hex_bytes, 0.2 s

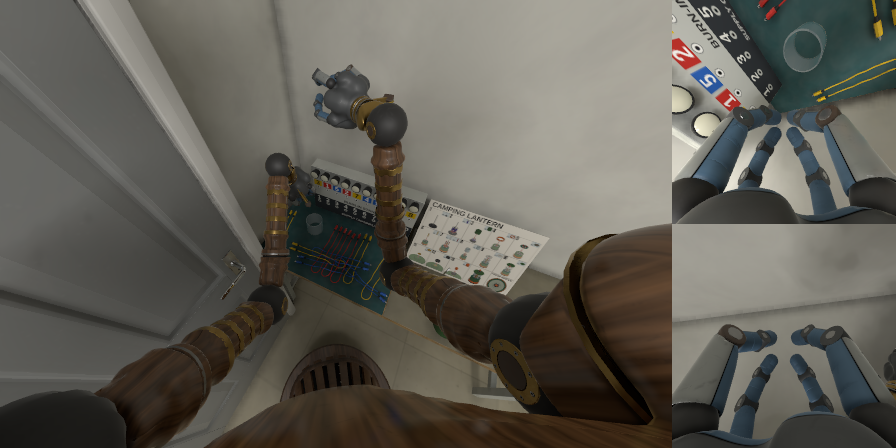R -26 295 675, -45 14 88, -64 63 -43, 35, tips 0 -28 179, 28 0 179, 0 27 178, -27 0 178. L -146 721 680, 12 89 44, -17 45 -88, 19, tips 0 19 179, 19 0 179, 0 -19 179, -19 0 178. Base. Head -10 54. Camera 946, 0 82 58, 100 0 0

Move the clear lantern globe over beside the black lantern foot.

9D496F7AD72693888CD1B80080080080080080080080080080080080079B8288F57D57F39B2E6E800800800800800800800800800800800800800800800800800
